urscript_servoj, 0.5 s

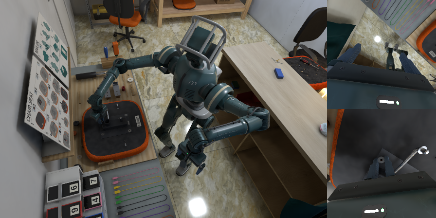R joints 76 39 -84 68 82 -83 99, 567 -276 100, 0 0 -100, -94 -34 0, 18. L joints -29 130 36 89 124 -91 21, 449 366 385, 0 0 -100, 0 -100 0, 110. Torso joints 449. Base. Camera 850 553 1277, -45 -43 -78, -75 66 7
servoj([1.3343, 0.6722, -1.4743, 1.1887, 1.4231, -1.4532, 1.7363]) # right
rq_move(213) # right
servoj([-0.5027, 2.2619, 0.6306, 1.5571, 2.1628, -1.5872, 0.3729]) # left
rq_move(0) # left
set_torso([0.449])
set_base([0.000, 0.000, 0.0000])

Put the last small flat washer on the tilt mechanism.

servoj([1.3326, 0.6718, -1.4746, 1.1871, 1.4227, -1.4514, 1.7353]) # right
rq_move(190) # right
servoj([-0.5032, 2.2628, 0.6309, 1.5566, 2.1632, -1.5873, 0.3731]) # left
set_base([0.000, 0.000, 0.0004])
